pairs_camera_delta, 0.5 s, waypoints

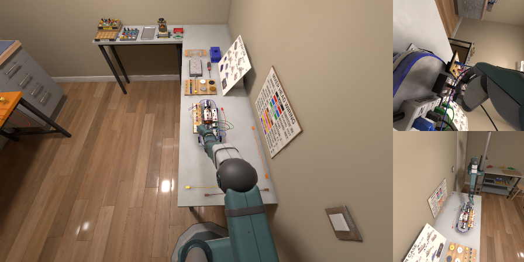R 77 -23 969, 48 -30 83, -82 -49 30, 0, tips 17 44 107, 19 55 108, 6 45 62. Base. Head 82 58. Camera 931, 0 -53 -85

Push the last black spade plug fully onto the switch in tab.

position x=+1 y=+1 z=+8 rotation rx=-0.3 ry=+0.2 rz=-0.1 thumb thumb_x=+6 thumb_y=+27 thumb_z=-24 index index_x=+6 index_y=-25 index_z=-21 middle middle_x=+0 middle_y=+0 middle_z=+0 | base forward=+0 left=+0 turn_left=+0.0
